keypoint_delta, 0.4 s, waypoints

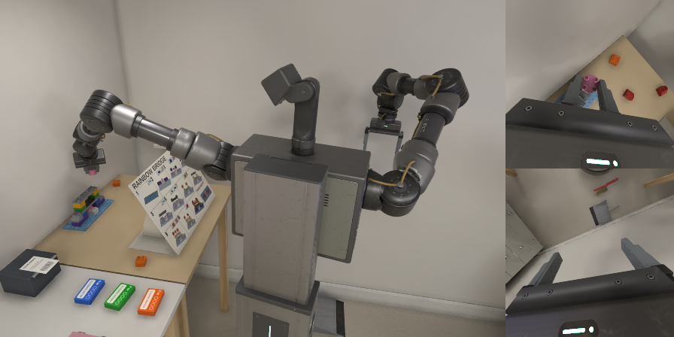R 519 556 1291, 0 100 0, -93 0 36, 110. L -661 674 1312, -27 81 53, 90 0 44, 30. Base. Camera 833, 1 45 89, 100 -1 0

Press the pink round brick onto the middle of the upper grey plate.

R499500500 L466509416537500491587500536 B500500500
